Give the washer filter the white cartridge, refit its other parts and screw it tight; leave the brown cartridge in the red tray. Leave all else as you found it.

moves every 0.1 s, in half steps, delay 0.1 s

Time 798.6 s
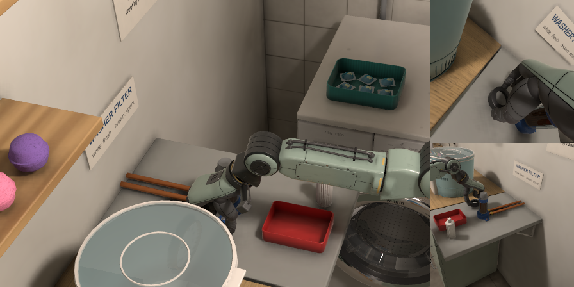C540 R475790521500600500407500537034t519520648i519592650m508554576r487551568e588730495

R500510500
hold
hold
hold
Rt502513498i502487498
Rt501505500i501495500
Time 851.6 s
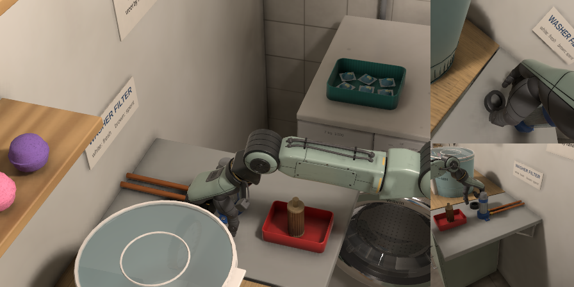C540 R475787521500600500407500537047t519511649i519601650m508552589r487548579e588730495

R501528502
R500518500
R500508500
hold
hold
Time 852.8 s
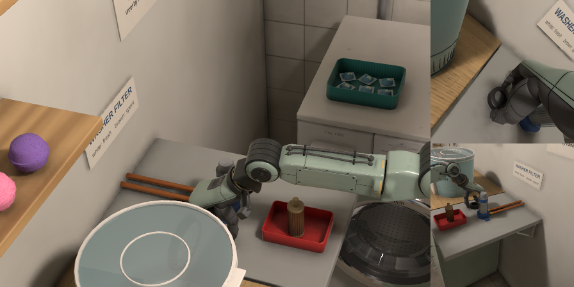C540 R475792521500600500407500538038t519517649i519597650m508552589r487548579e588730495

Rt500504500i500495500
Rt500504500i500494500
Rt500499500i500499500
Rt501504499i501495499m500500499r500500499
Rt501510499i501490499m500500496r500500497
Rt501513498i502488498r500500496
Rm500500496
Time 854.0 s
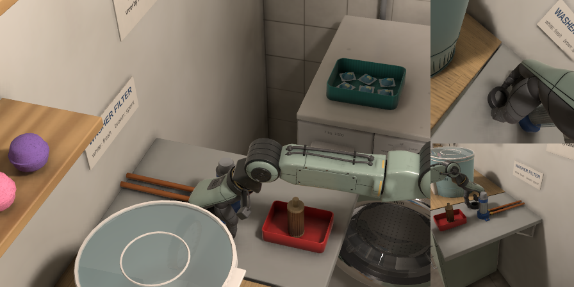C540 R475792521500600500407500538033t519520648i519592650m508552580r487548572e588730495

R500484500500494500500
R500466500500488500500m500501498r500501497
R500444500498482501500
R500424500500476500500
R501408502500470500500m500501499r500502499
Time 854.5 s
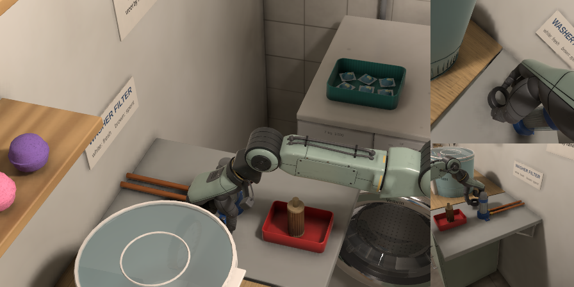C540 R475782521500600500404500527033t519521648i519592650m508553577r487550568e588730496

R498400501499466498500
R499398503499466498500
R501410504499464498500
R502430511499464498500
R504456514499464498500
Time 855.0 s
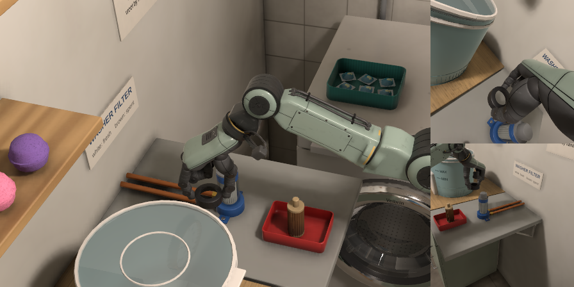C540 R475757522500600500400500495033t519521648i519592650m508554576r487552567e582726502

R508480519498462501500
R508494523498462501500
R509500525499464498500
R508500523499464498500
R508502523499464498500
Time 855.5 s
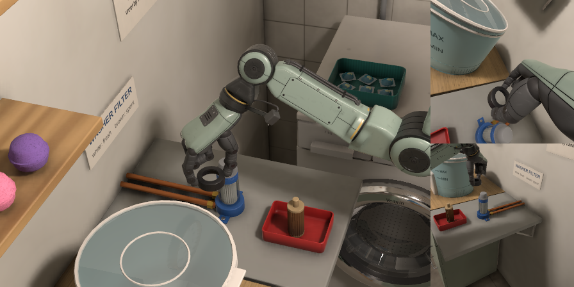C540 R477753527500600500408500461033t519521648i519592650m508554576r487552567e577722510

R508500523500464500500
R509500525500464500500
R511500524500464500500
R508500523500464500500
R508500523500464500500
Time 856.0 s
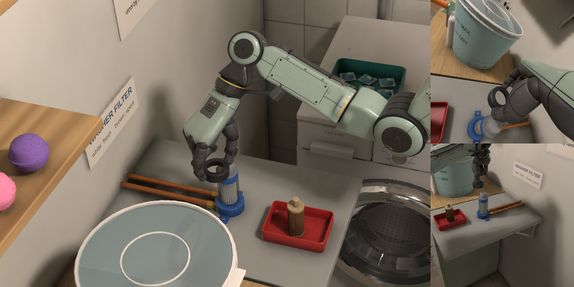C540 R480753534499600500428500431033t519521648i519592650m508554576r487552567e570716518

R508500523499464498500
R508500523499464498500
R508498523500464500500
R510500522502464499500
R510500522502464499500
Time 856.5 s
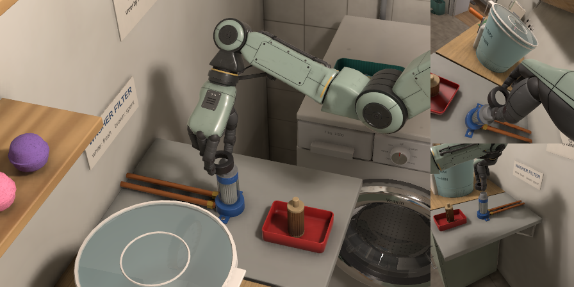C540 R482753540499600499456499410033t519521648i519592650m508554576r487552567e563707525

R509500521500466500500
R507500517500472500500
R504504514500480500500
R503510508502488499500
R502512503502494499500
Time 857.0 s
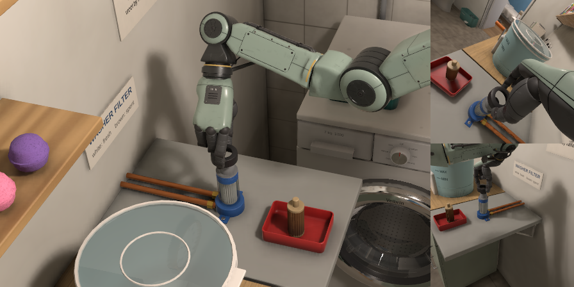C540 R484754545499600499481499402033t519521648i519592650m508554576r487552567e557700530

hold
hold
hold
hold
R500510500
R500522500
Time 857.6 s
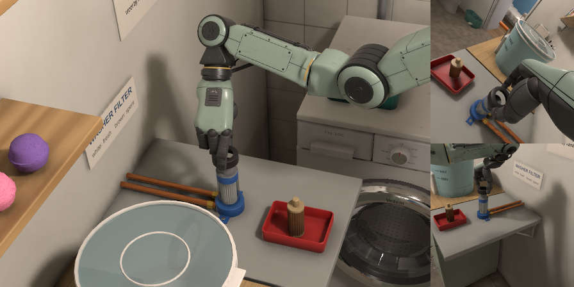C540 R484756545500600500482500402033t519521648i519592650m508554576r487552567e557699530

R500530500
R500532500
R500526500
R500520500500500500500
R500516500
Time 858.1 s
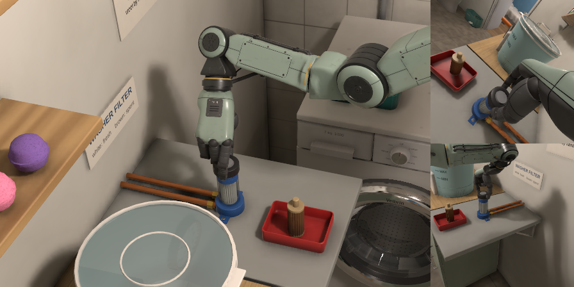C540 R484763545500600500482500402033t519521648i519592650m508554576r487552567e556699530

R500514500
R500508500
hold
hold
R499506498500522500500t502516498i502485498
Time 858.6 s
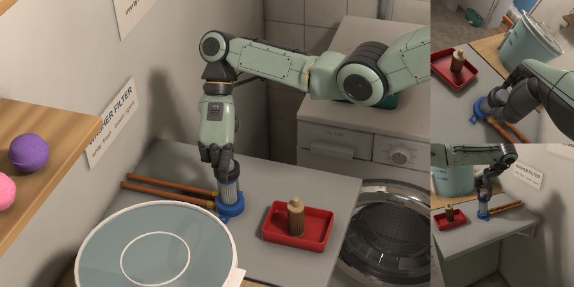C540 R485765546500600500482500402033t519521648i519592650m508554576r487552567e556698530

R500504500500546500500
R502504499500558500500
R502506499500566500500
R500506500498570501500
R500506500498574501500
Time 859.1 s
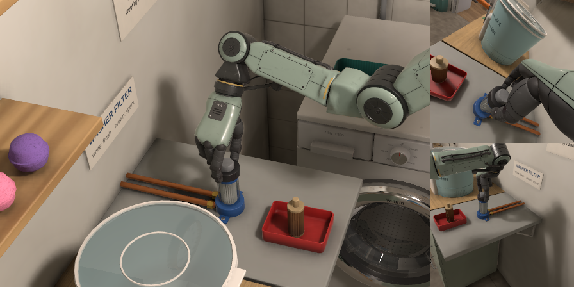C540 R484765546500600500439500421033t520521649i520592650m508554576r487552567e571714523

R501506497500578500500
R501506497500578500500
R499506498500576500500
R499504498500574500500
R501504497501572502500
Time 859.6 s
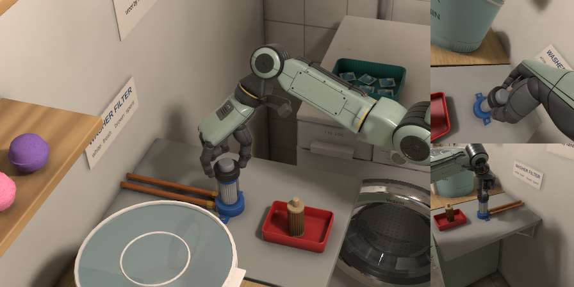C540 R485765546501600500402501480033t519521649i520592650m508554576r487552567e585726511

R499506498501568502500
R499504498500566500500
R500504500500566500500
R500504500500566500500
R499504498502564499500
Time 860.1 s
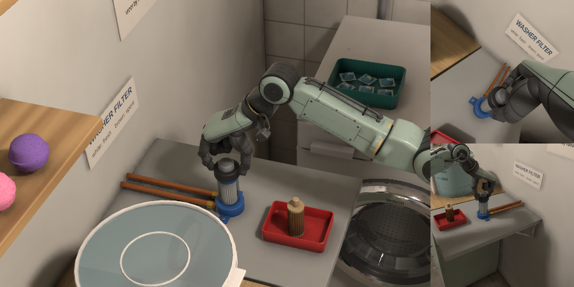C540 R485765546500600499409500542033t519520649i520592650m508554576r487552567e589729502

R499504498502566499500
R500504500502568499500
R500504500502568499500
R499504498500570500500
R500504500500574500500
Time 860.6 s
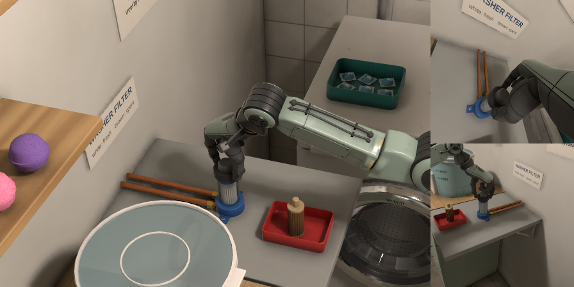C540 R485766545500600499451500587033t519520649i520592650m508554576r487552567e583727498

R500504500502576499500
R499504498501578497500
R499504498501582497500
R500504500501582497500
R500504500501572497500
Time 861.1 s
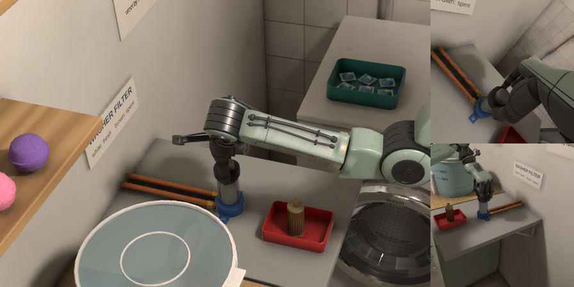C540 R485766545500600500522500597033t519521649i520592650m508554576r487552567e564717499

R500502500500558500500
R500502500500534500500
hold
hold
R500502500499498498500t503513498i501488498
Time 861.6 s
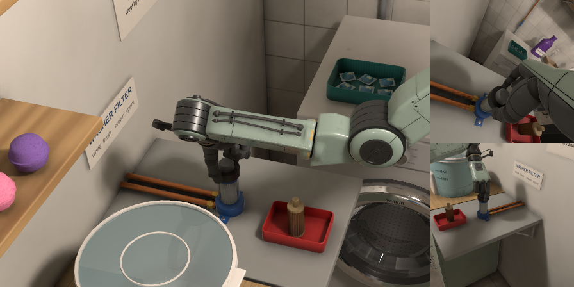C540 R484766545500600500554500584033t519521649i520592650m508554576r487552567e556710500

R500504500499494498500t501505500i500495500
Rt499500500i500501500
R500502500500494500500t499499500
R500502500500476500500
R500502500500456500500t499499500i500501500
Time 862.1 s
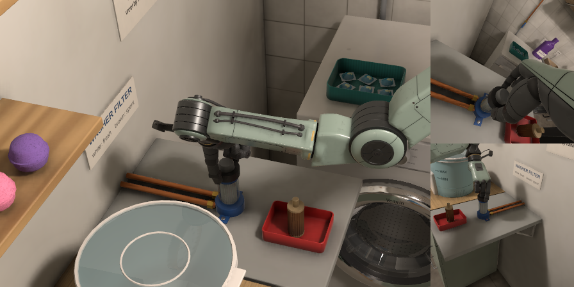C540 R484766545500600500549500587036t519519649i519594650m508554576r487552567e559712500

R502500499501438502500t499498500i500502500
R502500499501424502500t500493500i501506500m500499503r500499503
R503500501500420500500i500505500m500499507r500497507
R501500502498424501500t501496500i500503500m500500507r500497508
R500500500499426503500m500500507r500498508
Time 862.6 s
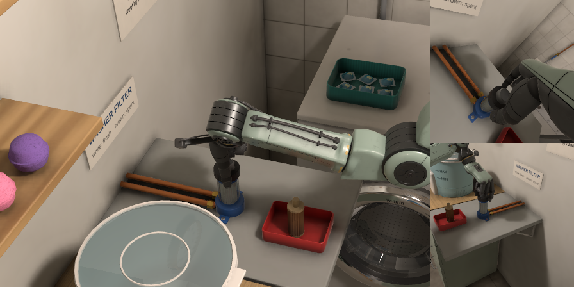C540 R485766545501600500486501599045t519512649i520600650m508553581r487550572e577725498

R500500500499428503500m500500506
R500500500499430503500m500499505r500500503
R500498500499432503500m500499504
R501500502498434501500r500500501
R501500502498436501500
